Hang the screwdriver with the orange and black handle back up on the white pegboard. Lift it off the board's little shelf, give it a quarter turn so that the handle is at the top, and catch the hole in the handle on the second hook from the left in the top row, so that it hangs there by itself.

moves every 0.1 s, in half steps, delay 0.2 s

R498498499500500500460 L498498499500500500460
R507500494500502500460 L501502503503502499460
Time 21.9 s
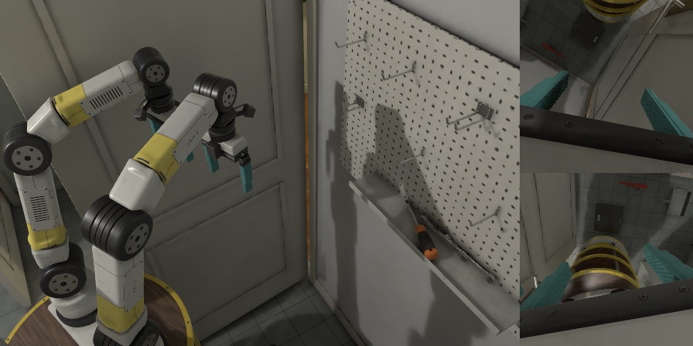C545 R466709452500600500575500434110e420667382 L425709483500600500425500566110e350667445

R518504489503506499460 L506506511505506498460
R541510477504512500500 L514512522511514496460
R568516467507520499460 L525520536517520492466
R585520462509526500469 L535522544521524492500
R591520460510528498500 L538520546524526491500
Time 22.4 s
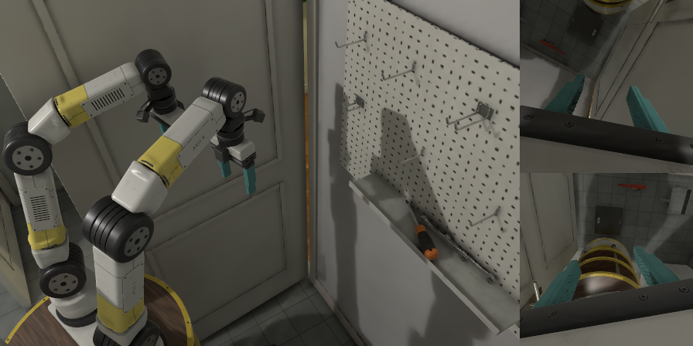C545 R476711448500600503569502427070e421667380 L428712489503600507431497573049e350667445

R593520461510530498500 L541516545525528489500
R594518462510532498500 L542512543525528489500
R595518464512534497500 L544508540524526491500
R592518467512534497500 L546506539524526491500
R589516468510534498500 L548504535525528489500
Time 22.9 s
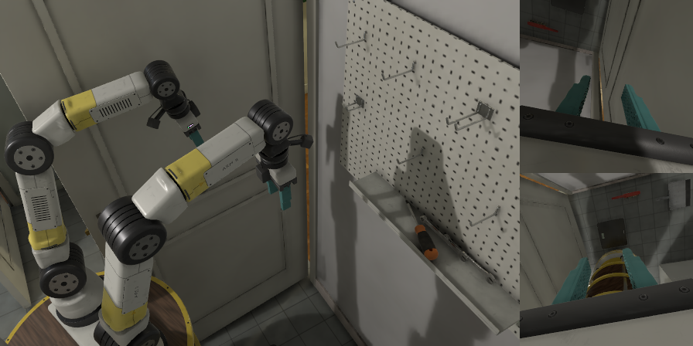C545 R502717437503599513544510411050e428669381 L441716501516595527451484586049e351667446

R588514472510536498500 L549502533523528488500
R585514473512536497500 L550498529522526490500
R582512474512534497500 L550496525524526491500
R579510477512534497500 L552494521525528489500
R575510479512536497500 L551492519525528489500
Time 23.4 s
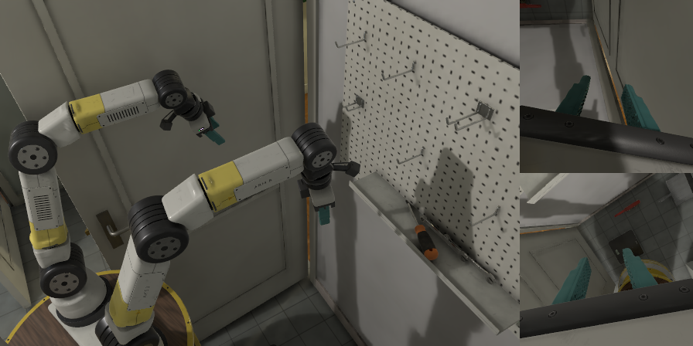C545 R527721429510597521513520403050e440674385 L455717510533585541473467591049e353667447

R574510479512536499500 L551490514525526489500
R571508480510534498500 L552488511522526490500
R568508481511534496500 L553486509522528490500
R566506480512536497500 L551486504523528488500
R565506479512536497500 L549486498525528489500
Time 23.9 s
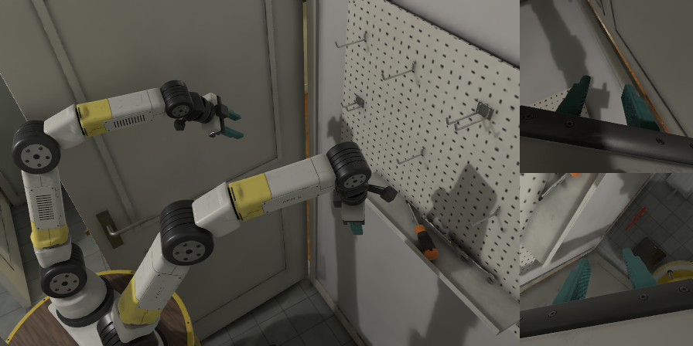C545 R549724424520595526480530407050e451681387 L471715515552572547493449586049e354668448

R563506482512534499500 L551486495524526491500
R560504483512534499500 L551486490522526490500
R557504482512536497500 L550486487522528490500
R552502482511536496500 L545484483523528488500
R549504485511534496500 L545486479525528489500
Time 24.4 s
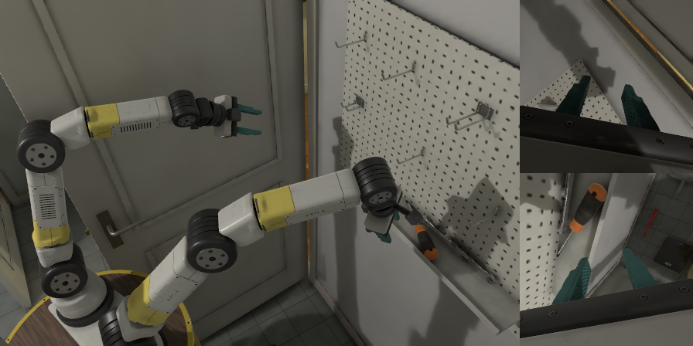C545 R567726419530591528451540423050e462689388 L486711513570556545509431572049e356669449

R547504484512534497500 L546488477524526491500
R544502485512534499500 L544488472522526490500
R536502488510532498500 L537490471520526489500
R527504488510530498500 L530494472519524491500
R517500492508522497500 L522496477514518493500
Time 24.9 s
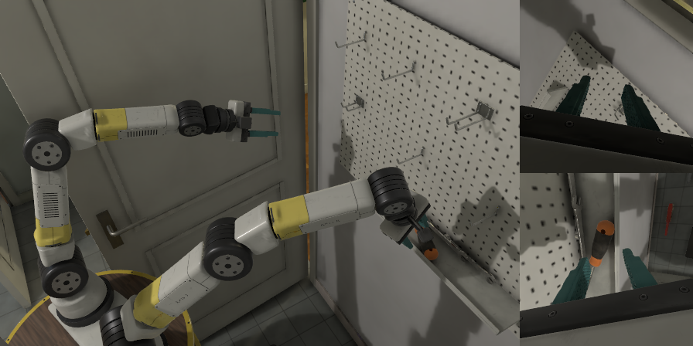C545 R580728415540588526430548447050e470697388 L499708506585540536518416552049e359670452

R511498494505514498500 L514496484509510495500
L506498492505506498500
R498500499500502500500 L500498496
R496498500
hold
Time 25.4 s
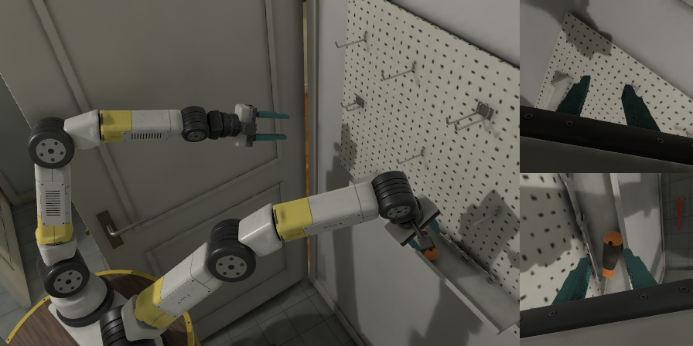C545 R584728413544586525424550458050e470698388 L503708503589534530520412543049e359671454

hold
L496498498
hold
R491498500 L495498498
L492496499
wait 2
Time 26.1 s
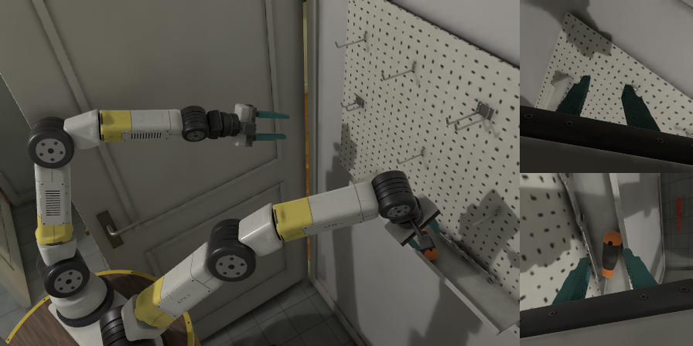C545 R583729413544586525424550458050e470697388 L503708502589534530520412543049e359671454

L498500499
R496498500500500500489
R496502505500504500500
R498508510500508500500
R501518518499516502500
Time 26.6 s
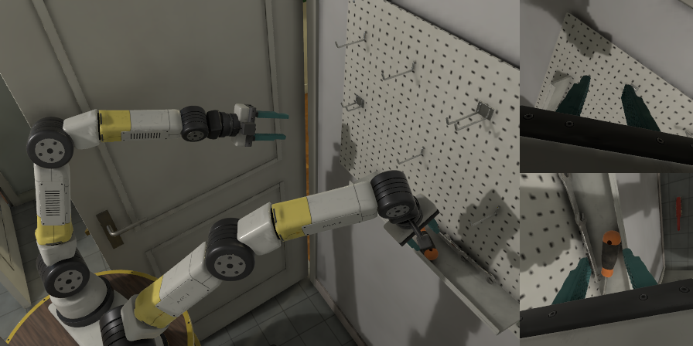C545 R583729413544587524424550459050e470697389 L503708502589534530520412543049e359671454

R504528526499526502500
R506532525499528502500
R506528516498526504500
R506518507498520504500
R501510503497512501500
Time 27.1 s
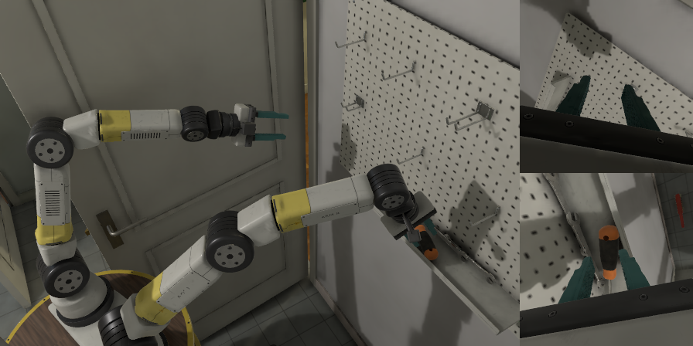C545 R586736419546588514415548476039e470700396 L503708502589534530520412543049e359671454

R498504499
hold
hold
hold
R499498502
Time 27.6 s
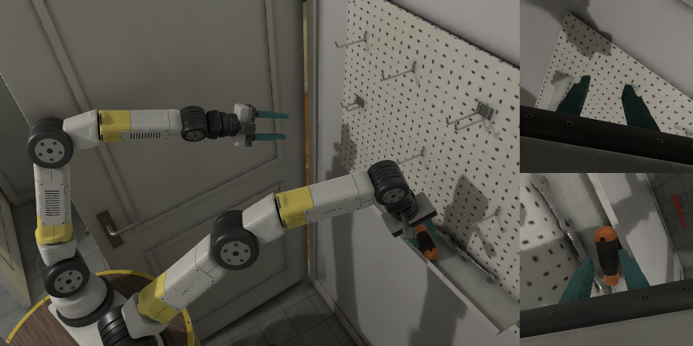C545 R586738420546588510414547480039e471701398 L503708502589534530520412543049e359671454

R505502502501502498500
R512510503
R514514504
R512520503
R509522504502500501500
R508526501
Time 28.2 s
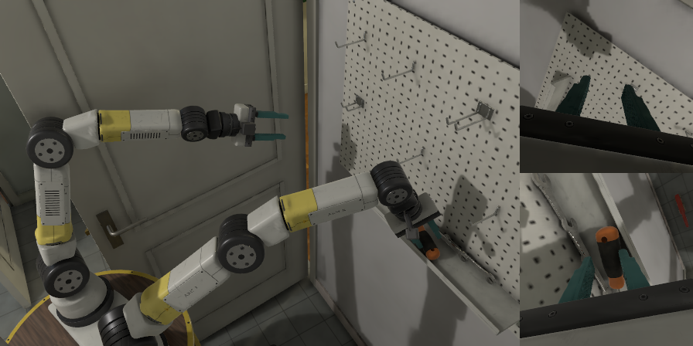C545 R589740420547588510414548481039e475707398 L503707502589534530519412543049e359671454

R508528501500500500462
hold
hold
hold
hold
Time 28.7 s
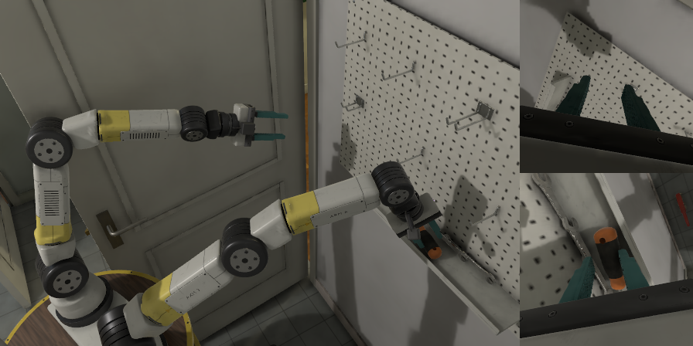C545 R590740420547588510414548481037e477708397 L503707502589534530519412543049e359671454

hold
hold
R504522500
hold
hold
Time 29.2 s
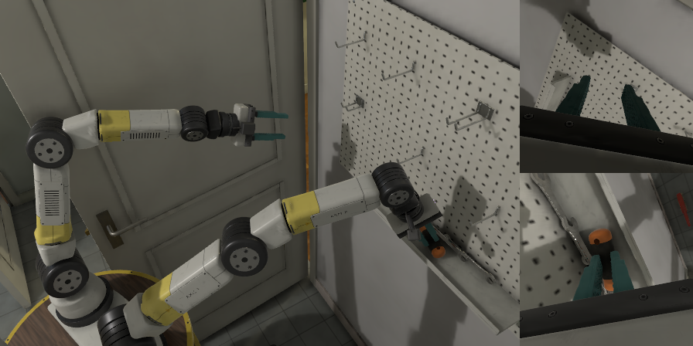C545 R590740421547588510414548481016e476708398 L503708502589534530519412543049e359671454

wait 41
R499516497
R497510497
R490498493
R483484490
R481476489
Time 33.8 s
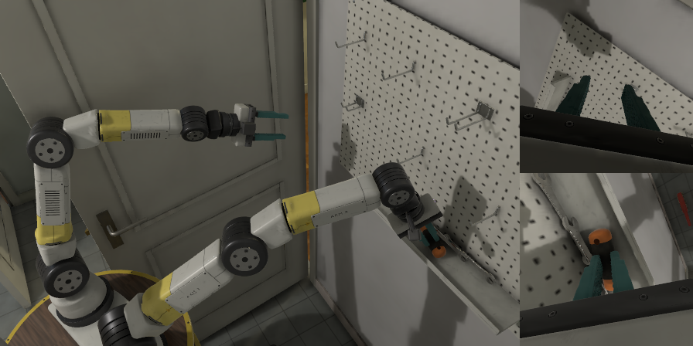C545 R590740421547588510414548481002e475707397 L503708502589534530520412543049e359671454

R484474493
R489484495
R492494499
hold
hold
